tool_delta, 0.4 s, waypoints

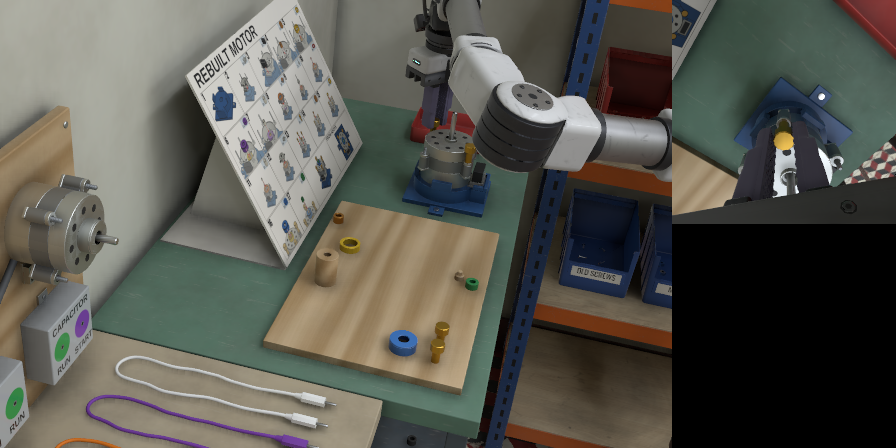R 211 625 1359, 0 100 0, 82 0 58, 17. Camera 737, 4 53 85, 100 -8 0

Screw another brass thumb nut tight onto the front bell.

R501500500500500440515
